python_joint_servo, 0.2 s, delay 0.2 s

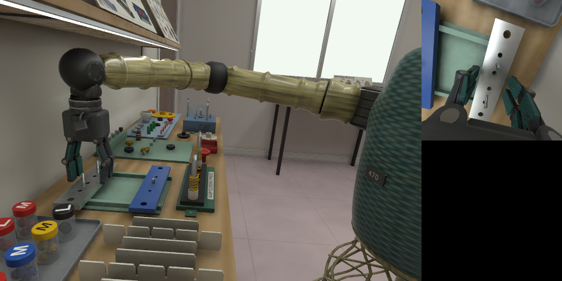R joints 96 29 89 84 -85 -92 -30, 844 -65 46, 0 0 -100, 100 -7 0, 60. Torso joints 446. Base. Camera 616 493 315, -8 -95 -30, -100 6 7
arm.servo_j([1.667, 0.500, 1.549, 1.468, -1.491, -1.605, -0.530])
arm.gripper.move(0.060)
torso.move(0.446)
base.move(0.000, 0.000, 0.000)

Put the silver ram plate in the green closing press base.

arm.servo_j([1.661, 0.500, 1.540, 1.469, -1.495, -1.592, -0.530])
